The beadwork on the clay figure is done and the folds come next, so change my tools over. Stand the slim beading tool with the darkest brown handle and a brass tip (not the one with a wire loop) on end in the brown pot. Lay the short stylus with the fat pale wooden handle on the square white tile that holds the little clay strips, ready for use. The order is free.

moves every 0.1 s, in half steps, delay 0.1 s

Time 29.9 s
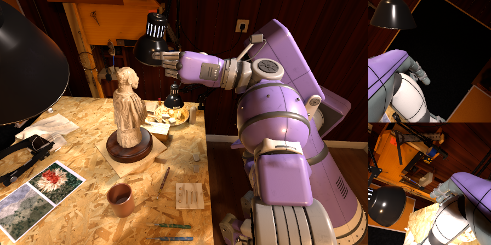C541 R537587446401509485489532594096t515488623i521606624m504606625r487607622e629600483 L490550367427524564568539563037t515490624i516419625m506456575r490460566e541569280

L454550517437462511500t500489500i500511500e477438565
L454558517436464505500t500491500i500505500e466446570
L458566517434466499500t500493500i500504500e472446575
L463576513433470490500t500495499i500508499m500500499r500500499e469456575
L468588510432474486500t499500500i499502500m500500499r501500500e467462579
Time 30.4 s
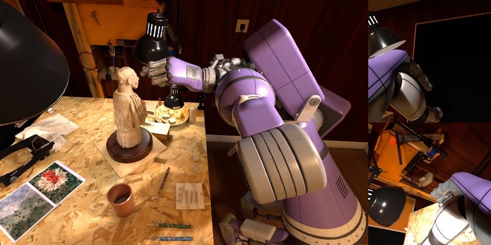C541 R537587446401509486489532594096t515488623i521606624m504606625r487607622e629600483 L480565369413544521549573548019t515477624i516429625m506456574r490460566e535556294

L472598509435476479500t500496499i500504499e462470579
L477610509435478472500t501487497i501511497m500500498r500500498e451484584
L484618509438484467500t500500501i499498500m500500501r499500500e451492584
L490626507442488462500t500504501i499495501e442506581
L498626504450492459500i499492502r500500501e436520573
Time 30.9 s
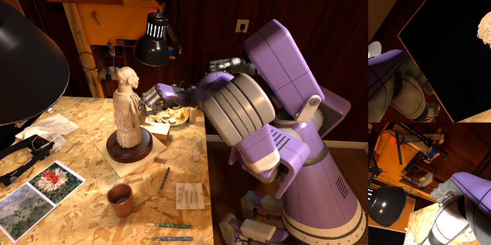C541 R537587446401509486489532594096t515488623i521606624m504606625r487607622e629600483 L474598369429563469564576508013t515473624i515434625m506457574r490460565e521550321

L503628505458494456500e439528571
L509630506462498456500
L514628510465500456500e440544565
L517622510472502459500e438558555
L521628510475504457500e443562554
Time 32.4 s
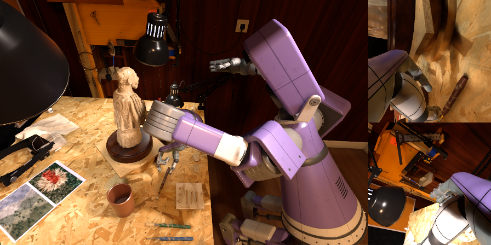C541 R537587446401509485489532594096t515488623i521606624m504606625r487607622e629600483 L487672373483572433597500475017t515476624i515431625m506456575r490460566e490586352

L500502500t500499500i500501500
L501512502t500497500i500503500
L503524505t500492499i501508499m500500498r500500499
L505534507500502500500t500499500i500502500m500500499r500500501e491534516
L505540504i500499500m500500501r500500501e486548505
L501534502m500500501e489542502
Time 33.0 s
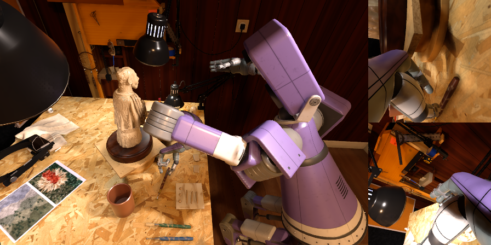C541 R537587446401509485489532594096t515488623i521606624m504606625r487607622e629600483 L487678374482572433597500474010t515471624i516435625m506457573r490460566e488593354

L500524500e496520508
L501512502e499508506
Le501502504
hold
Lt501498500i500503500
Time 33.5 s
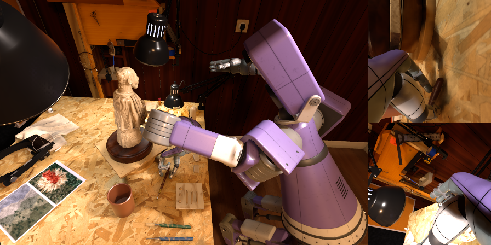C541 R538586446401509485489532594096t515488623i521606624m504606625r487607622e629600483 L488682374482572433597500474014t515473624i515433625m506456574r490460566e488596356

Lt501495500i500504500
Li500505500
Lt501495500i501506500
Lt501496500i501507500
Lt501496500i501508499
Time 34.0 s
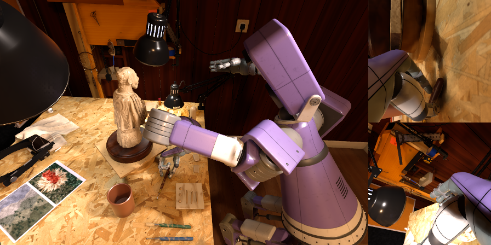C541 R537587446401509485489532594096t515488623i521606624m504606625r487607622e629600483 L488682374482572433597500474008t515469624i515436626m506457574r490460566e488595356

Lt500496500i501509499
Lt500496500i501509499
Lt500496500i501508499
Lt500496500i501509499
Lt500498499i501508498r500500499
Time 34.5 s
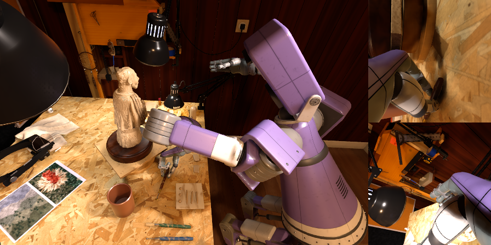C541 R537587446401509485489532594096t515488623i521606624m504606625r487607622e629600483 L487682374481572433597501474001t515464624i515441627m506457574r490460566e488595356

Lt501493497i502512495m500500498r500500498
Lt502487495i503515494m500500497r500500497
Lt502486495m500500497r500500497
Lt502486496i503516494m500500497r500500497
Lt502487496m500500497r500500497
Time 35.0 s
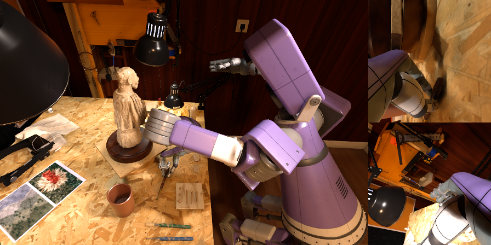C541 R537587446401509485489532594096t515488623i521606624m504606625r487607622e629600483 L487682374481572433597501474000t515463624i516443626m506456571r490460563e488595356

L502500499m500500497r500500497
L502496499m500500497r500500497
L501490502
L501480504t501492497i501512496m500500497r500499497
L502472503t501495499i501509498m500500497r500499498
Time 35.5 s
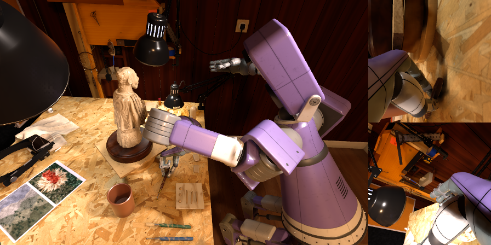C541 R537587446401509485489532594096t515488623i521606624m504606625r487607622e629600483 L488680375482572433597500474000t515463624i516443626m506456567r490460559e488594355

L501472502m500499498r500498499
L499476503t501493498i501508497m500499500r500499501
L499486503i501507497
hold
hold
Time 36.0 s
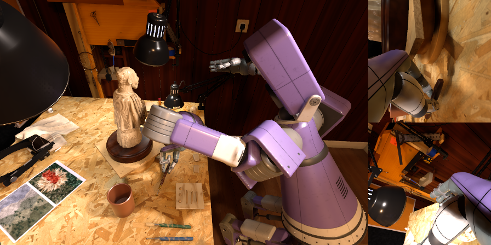C541 R537587446401509485489532594096t515488623i521606624m504606625r487607622e629600483 L488675375482572433597500474000t515464624i516443626m506455565r490458558e489591353

hold
L497476495501498509500
L492450491505494518500
L478428481510490529500
L462414470516486540500
L450412459522482550500t501492498i501508498m500501501e514456449
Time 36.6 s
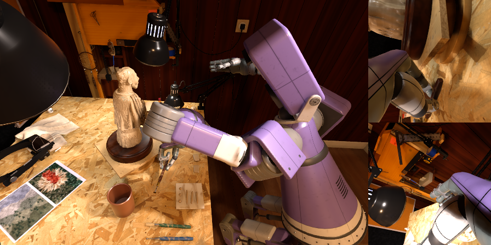C541 R537587446401509485489532594096t515488623i521606624m504606625r487607622e629600483 L484663373474572436596517480000t515464624i516443626m506455565r490458558e490584347

L441410453530478557500t501491497i502510497m500501500e525440456
L438416448537480557500t501489497i502511497m500500499r500500499e534436455
L439426450540482555500t501488497i502513496m500499498r500499498e531446450
L439434450545484551500t501487496i502514495m500499498e525468437
L442442450549488546500t501486495i502515494e522484422
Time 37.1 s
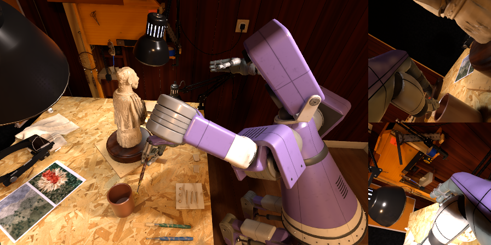C541 R538587446401509485489532594096t515488623i521606624m504606625r487607622e629600483 L468641361449571452578562509000t515464625i516443627m506455564r490457557e498571332

L443446449558492542500m500500499e525494403
L450452449561496536500e532500395
L456458450564498529500e540512385
L460462452565502521500e553522376
L467470455564508512500e568518383
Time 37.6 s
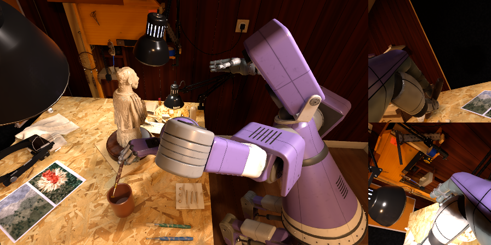C541 R537587446402509485489532594096t515488623i521606624m504606625r487607622e629600483 L455629350429568483555569546000t515464624i516444626m506455563r490457556e505571310

L473476458559510505500e580504404
L479478456559514498500e600492416
L483482454561518490500e618492421
L489486449561522480500e626512418
L498494448557526470500e618538424
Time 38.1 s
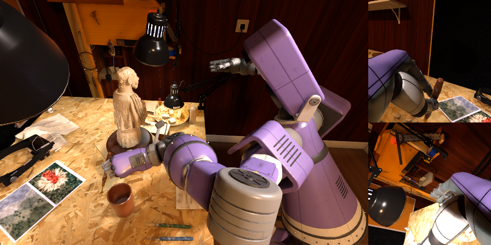C541 R537587446402509485489532594096t515488623i521606624m504606625r487607622e629600483 L447623339431563534563530572000t515464624i516444626m506455563r490457556e535573279

L503504454546528468500e594544443
L507510461537528469500e569528467
L508518473527522476500e544502489
L508524483518516483500e518484505
L504522492509510489500t502488496i502512496
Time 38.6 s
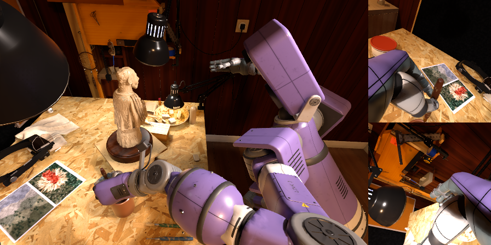C541 R538587446402509485489532594096t515488623i521606624m504606625r487607622e629600483 L450625330458558569580487559000t515464624i516444626m506455563r490457556e551578272

L501510494t502492498i501508498
L501504497499500498500t502494498i501507498m500500501r500501501
L500500500t501493498m500501502
Lr500501502
hold
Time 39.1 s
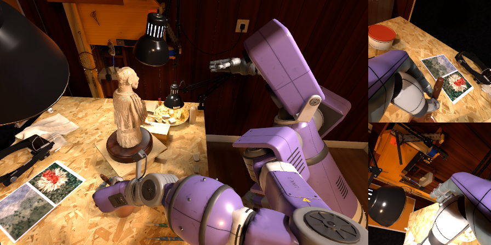C541 R537587446401509485489532594096t515488623i521606624m504606625r487607622e629600483 L450627329462558572581483557000t516464624i516443626m506456565r490458557e551576272

hold
L500516500
L498534501499500503500
L498552501500498507500
L498564501498498508500
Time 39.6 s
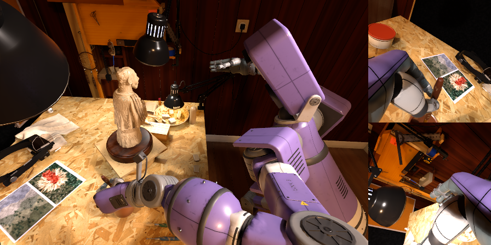C541 R537587446401509485489532594096t515488623i521606624m504606625r487607622e629600483 L450630329461558572581484557000t516464624i516443626m506456565r490458558e550580271

L500570500499498506500t501492498m500500501
L500574500499498503500t501490497i502510497
L501568502t501489497i502511497m500499499r500499499
L501556502t501488496i502512496m500499498r500499498
L501540502t501487496i502514495
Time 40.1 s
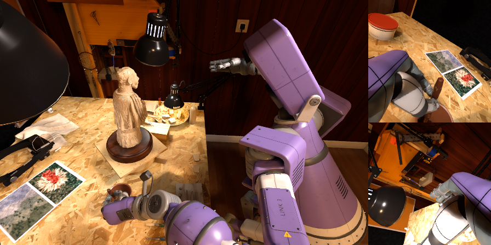C541 R537587446402509485489532594096t515488623i521606624m504606625r487607622e629600483 L450650330458556571581487558000t516464624i516443627m506455565r490457558e546601265

L500526500t501490497i501511496
L500512500t500497499i500503499r500500501
Lt500501500i500499500m500500501
L500500500i500498500
Lt500502500i500498500
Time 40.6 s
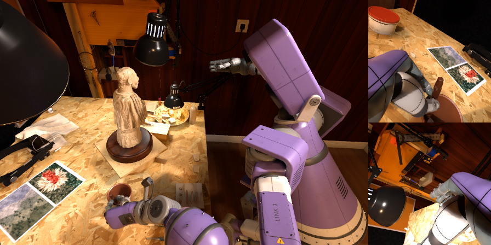C541 R537587446401509485489532594096t515488623i521606624m504606625r487607622e629600483 L450655330458556571580487558001t515465625i516442627m507455564r490457557e545604264

Lt500502500i500498500
Lt500506500i500494500m500501501r500501501
Lt500506500i499493499m500500502r500502504
Lt500504500i499495499m500502505r500501505
Lt500501500i499498499m500501504r500501505
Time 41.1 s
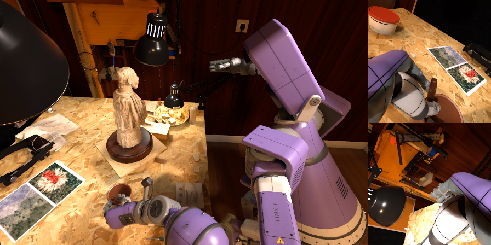C541 R537587446401509485489532594096t515488623i521606624m504606625r487607622e629600483 L450655330458557571580487558011t515471625i515435626m507455566r490459560e545604265

Lr500501504
Li500501500m500500502r500501503
Lm500500502
Lm500500502r500500501
Lm500500502
L501498497m500500502
L506486488m499500502
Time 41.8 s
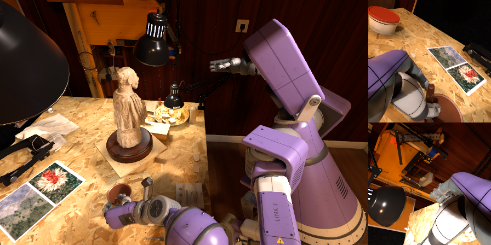C541 R537587446401509485489532594096t515488623i521606624m504606625r487607622e629600483 L450655330458557571580487558010t515471625i515435625m507457572r490460566e545604264

L514470478t500502500i500498500
L521450466t500508500i500492500
L525436459t500512500i500488500
L525426456t500510500
L524422457e558408528
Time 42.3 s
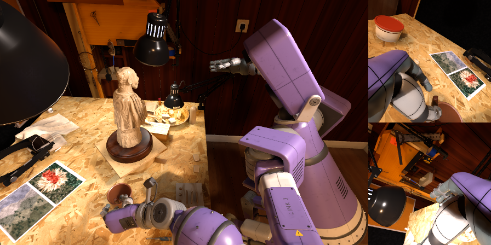C541 R537587446401509485489532594096t515488623i521606624m504606625r487607622e629600483 L454643322458557571580487558024t515480625i515426626m506457574r490460566e557588266

L515436465499498503500e554492501
L511458478501500502500e542574476
L510474486502502499500e527598472
L510474486e516586481
L509474489e509570489
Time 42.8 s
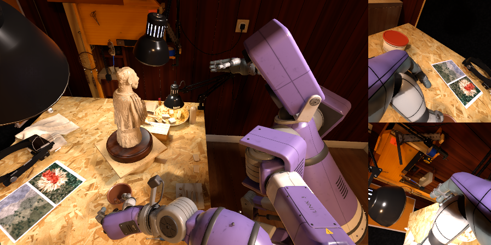C541 R537587446402509485489532594096t515488623i521606624m504606625r487607622e629600483 L458630315457556571580488558029t515484625i515423626m506457574r490460566e567595264

L510468486e507562493
L512460479e507556495
L514460478e502542499
L508474487e502522499
hold
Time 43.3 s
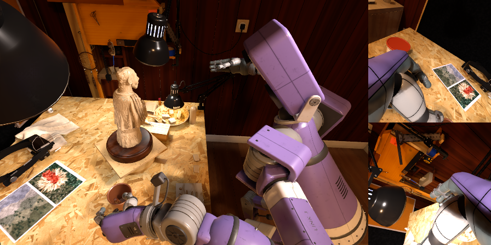C541 R537586446401509485489532594096t515488623i521606624m504606625r487607622e629600483 L462620310457556571580488558029t515484625i515423626m506457574r490460566e569612262

hold
hold
hold
Ri498500500m500487500r500495501
Ri496500500m500461491r500472499
Ri495500500m501444468r501440477
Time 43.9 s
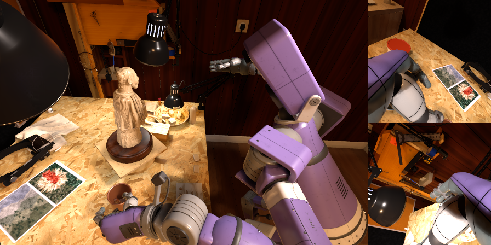C541 R537587446401509485489532594096t515488623i520606624m504598625r487603622e629600483 L461620310457556571580488558029t515484625i515423626m506457574r490460566e569612262

Rm502455454r502442452
Ri498500500m502478461r505469452
Rr502493469
hold
Rm500500498r500500495
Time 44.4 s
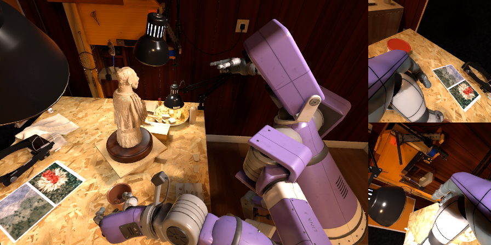C541 R537587446401509485489532594072t515488623i515605624m506544576r490540570e629600483 L461620310457556571580488558029t515484625i515423626m506457574r490460566e569612262

R497502499494502499500t500504501i500496501
R490506500483506492500t500510501i500490501
R480514499468512488500t500512501i500488501
R464526501453518484500t500513500i500487500
R450536501443524481500t500512500i500487500
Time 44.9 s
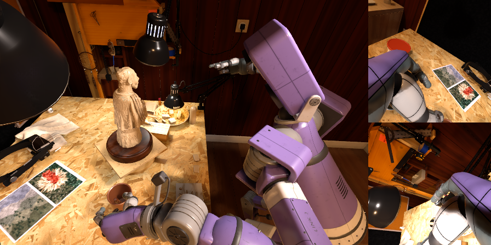C541 R535589446401513489497548588055t515499624i515594625m506544575r490541566e621598482 L461620310457556571580488558029t515484625i515423626m506457574r490460566e569612262

R438546499436530478500t500513500i500487500e426482481
R434552497436532481500t500514500i500487500e434484478
R433554498434532485500t500512500i500488500e434504478
R431556499435534487500t500510500i500495500e429528478
R428560498436536488500t500507500i500496500e434538478
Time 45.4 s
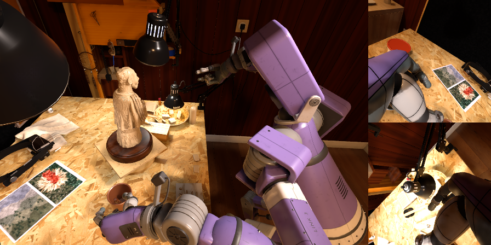C541 R520601446404527503525584549027t515517624i515575625m506544575r490541566e605597477 L461620310457556571580488558029t515484625i515423626m506457574r490460566e569612262

R427562497437536493500t500502500i500497500
R426564498436538495500t500499500i500499500
R427564497436538495500t501508498i501490498m500500498r500500498
R423566494436538498500t500501500i500499500m500500499r500499500
R423566494438540501500t500509498i500492498m500500499r500500498
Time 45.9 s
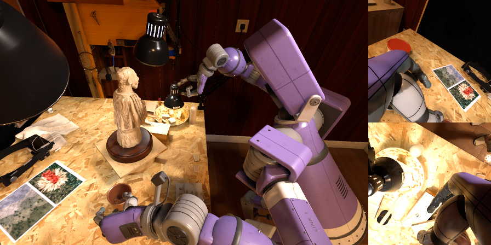C541 R500618446410541515538591483018t515523624i516569625m506544574r490541566e589608471 L461620310457556571580488558029t515484625i515423626m506457574r490460566e569611262

R424566496438542501500t499497501i499504501m500500501r500500501
R424568496439542503500
R423568494440544505500
R423570494441546506500
R425570493441546509500
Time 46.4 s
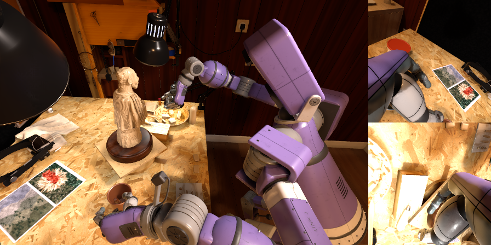C541 R478638444418553523516559421018t515524624i515570625m506544574r490540566e577625459 L461620310457556571580488558029t515484625i515423626m506457574r490460566e569611262

R429568495445542509500e482532471
R436562498452540508500e485516479
R445554501461534507500e488512479
R462548502473524506500e490512485
R475534503485514506500e495506489
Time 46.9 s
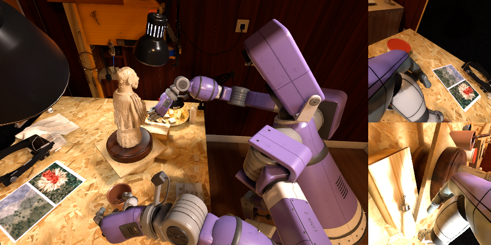C541 R462656443425561526482518403018t515524624i515570625m506544574r490540566e572630452 L461620310457556571580488558029t515484625i515423626m506457574r490460566e569612262

R489516505
R497504502499502503500
hold
R500498500
R496504501t501502500i500499500
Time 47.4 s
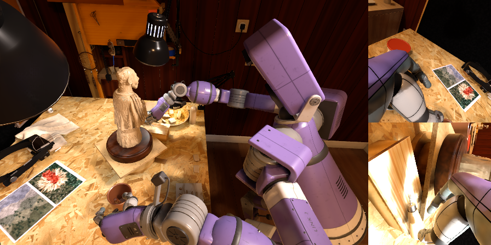C541 R460659444425560527477514404018t515524624i515570625m506544574r490540566e572631452 L461620310457556571580488558029t515484625i515423626m506457574r490460566e569611262

R488518501t501507499i501495499m500500499r500500499e492496488
R487530502t500502500i499500500m500500501e485494486
R488532504t500506499i500495499m500500499e490496485
R494524502t499498500i499501500m500500501e494500492
R498514501t500498500r500500501e498502497
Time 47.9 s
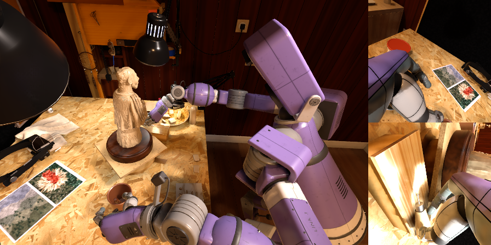C541 R457664444425560527477514404013t515528624i515568625m506544574r490540566e569630449 L461620310457556571580488558029t515484625i515423626m506457574r490460566e569612262

hold
hold
Rt500504500i500497500
hold
Rt500504500i500497500
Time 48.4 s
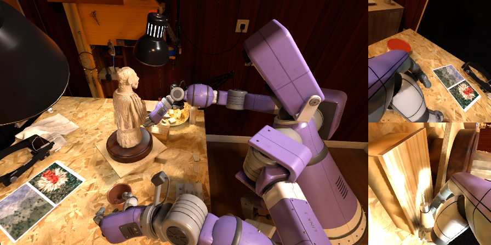C541 R457666444425560527477514404012t515528624i515567625m506544574r490540566e569630448 L461620310457556571580488558029t515484625i515423626m506457574r490460566e569612262

Rt500504500i500497500
Rt500499500i500500501
Rt501506498i501494498m500500498r500500498
Rt501512496i502487496m500500497r500500497
Rt501516495i502485495m500500497
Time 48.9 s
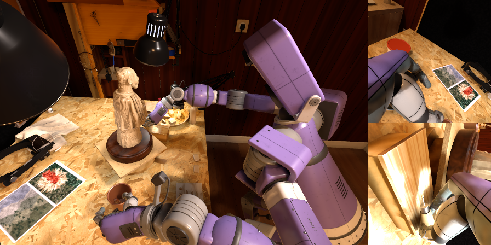C541 R457666444425560527477514404008t515531624i515564625m506544573r490541565e569630448 L461620310457556571580488558029t515484625i515423626m506457574r490460566e569612262

R500498500m500500497r500500497
R502492499i502486496m500500497r500500497
R502482499m500500497e504484509
R504474499m500500497r500500497e506474515
R503470498t502515495m500500497e505474514
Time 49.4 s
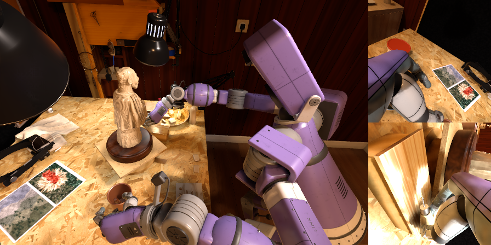C541 R457664444425560527477514404007t515532624i515563625m507544569r490541561e570627450 L461620310457556571580488558029t515484625i515423626m506457574r490460566e569611262

R503474498e504478512
R503480501m500500497r500501497e504484509
Re503490505
hold
Rm500501498r500501499
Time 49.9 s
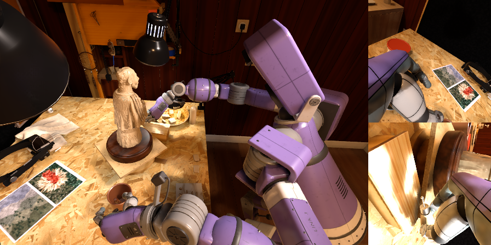C541 R458659444425560527477514404007t515532623i515564625m507544564r490542557e570624452 L461620310457556571580488558029t515484625i515423626m506457574r490460566e569611262

hold
R505492497500498500500
R516476489501494502500
R536464478503490501500
R561464458502484499500e549474556
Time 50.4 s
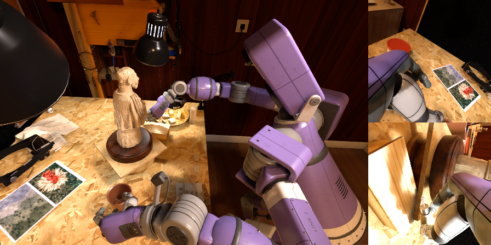C541 R462654441423559524481515403007t515532623i515564625m507545563r490542556e574622457 L461620310457556571580488558029t515484625i515423626m506457574r490460566e569612262

R580472440502482499500e559476561
R593484427500480500500e561484557
R591496418499478498500
R587502411499478498500
R584508403497480499500
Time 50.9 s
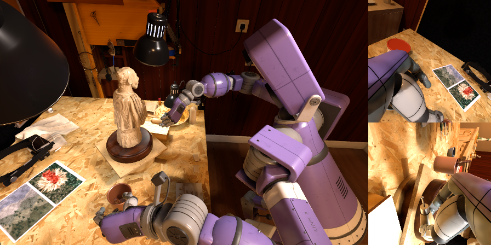C541 R484651421420559511498516401007t515532623i515564625m507545563r490542556e588617470 L461620310457556571580488558029t515484625i515423626m506457574r490460566e569611262

R577512401497480499500
R572516400497480499500
R566522399500482500500
R562526396497482499500e482498488
R561530390497482499500e476510483
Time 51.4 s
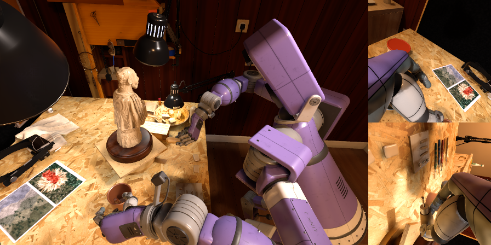C541 R502655397419559498513515402007t515532623i515564625m507545563r490542556e590617471 L461620310457556571580488558029t515484625i515423626m506457574r490460566e569611262

R554534395499484498500e467526474
R553540393499486498500e463540467
R548546401499488498500e465550463
R539546420500490500500e472554463
R532548437500490500500e480552468
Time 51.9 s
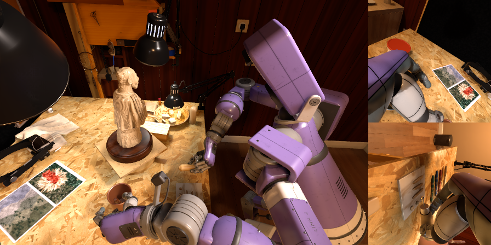C541 R516666368421560487526514404007t515532623i515564625m507545563r490542556e580628462 L461620310457556571580488558029t515484625i515423626m506457574r490460566e569611262

R520546462e491542480
R511536480500496500500
R504518492
hold
hold
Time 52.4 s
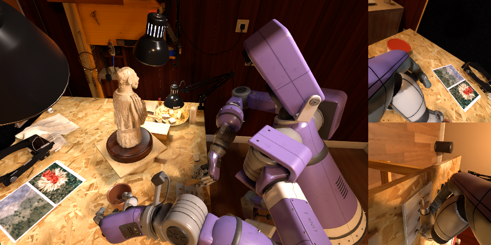C541 R519673362421560484529514405007t515532623i515564625m507545563r490542556e579634459 L461620310457556571580488558029t515484625i515423626m506457574r490460566e569612262

hold
hold
hold
R499502503
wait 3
R500514500502500499500
R500526500502498499500
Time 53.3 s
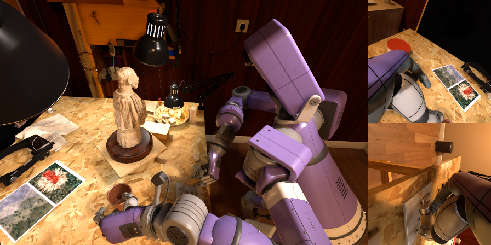C541 R519675363422560485529514405007t515532623i515564625m507545563r490542556e579635459 L461620310457556571580488558029t515484625i515423626m506457574r490460566e569612262

R500528500
R501522502t502511497i502489497r500501500
R501514502t501504499i501496499r500501500
Rt500499500i500501500r500499500
Rt500499500i500501500r500499500
